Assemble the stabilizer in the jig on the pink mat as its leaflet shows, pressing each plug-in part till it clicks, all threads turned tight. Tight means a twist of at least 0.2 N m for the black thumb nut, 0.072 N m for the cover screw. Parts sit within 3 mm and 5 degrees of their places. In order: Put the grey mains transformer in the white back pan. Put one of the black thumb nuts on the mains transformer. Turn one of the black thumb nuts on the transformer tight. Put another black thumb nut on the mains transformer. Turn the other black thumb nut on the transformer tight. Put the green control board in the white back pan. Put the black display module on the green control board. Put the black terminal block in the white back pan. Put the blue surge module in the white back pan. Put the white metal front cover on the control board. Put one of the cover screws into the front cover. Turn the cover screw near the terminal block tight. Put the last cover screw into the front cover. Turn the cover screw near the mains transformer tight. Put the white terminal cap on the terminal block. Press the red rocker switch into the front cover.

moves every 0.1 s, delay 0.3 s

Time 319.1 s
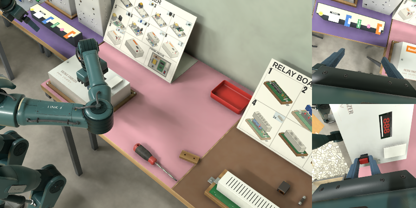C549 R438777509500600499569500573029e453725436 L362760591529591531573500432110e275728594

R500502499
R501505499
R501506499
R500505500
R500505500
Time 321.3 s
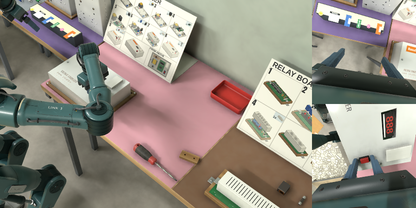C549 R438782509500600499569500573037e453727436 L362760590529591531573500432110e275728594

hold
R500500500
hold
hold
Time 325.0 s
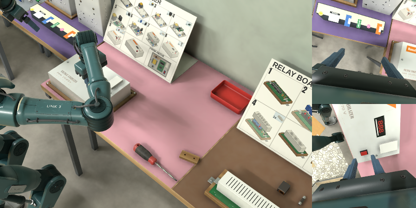C549 R438766509501600501573499569041e453722436 L362760591529591531573500432110e275728594

R501499505508529504500
R502499505509530502500
R502499506509532501500e499498488
R503499506509533500500
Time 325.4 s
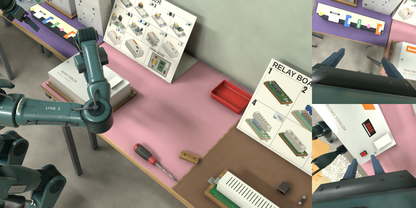C549 R438762511498600509590498543041e453721432 L362760590529591531573500432110e275728594

R504499506509532499500
R504499505510532498500
R504500504509532497500
R504499504508529497500
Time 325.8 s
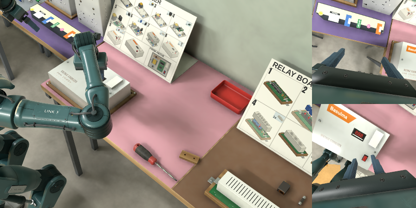C549 R440761514504597523600498492041e452721428 L362761590529591531574500432110e275728594

R503499503507525497500
R503500502506519498500
R502500501504512499500
hold
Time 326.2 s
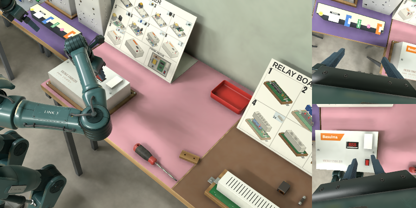C549 R441761515520593531585498448041e452722428 L362760591529591531574500432110e275728594

R499500500500501500500
hold
hold
hold
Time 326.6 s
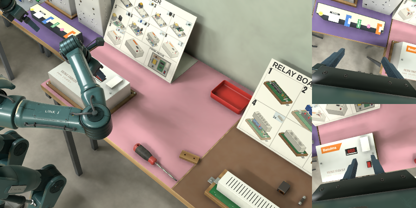C549 R442761516529591531574500432041e453722429 L362760590529591531573500432110e275728594

hold
hold
hold
hold
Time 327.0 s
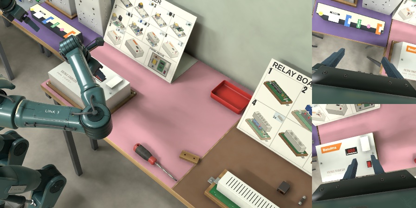C549 R442761516528591531574500432041e453722429 L362760590529591531573500432110e275728594

hold
hold
hold
hold
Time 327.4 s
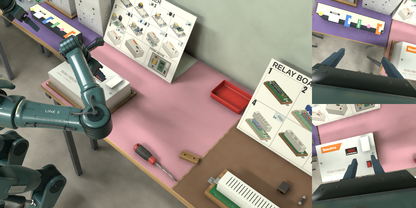C549 R442761516528591531574500432041e453722429 L362760590529591531573500432110e275728594

done
